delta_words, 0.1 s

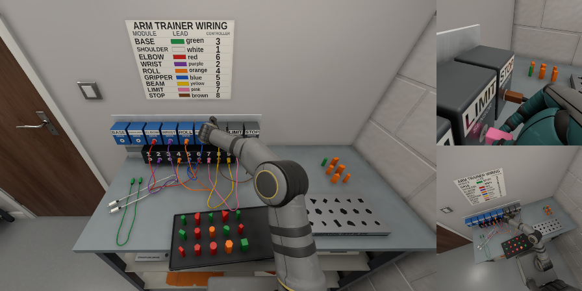R 77 485 615, 3 77 63, 100 0 -5, 1, tips 12 30 104, 13 49 106, 5 37 53. Base. Camera 666, 0 63 77, 100 0 0

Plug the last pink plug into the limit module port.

R left 1 down 2 away 8 tipaway 0 close 1t505523490i505475487m500500500 B500500500
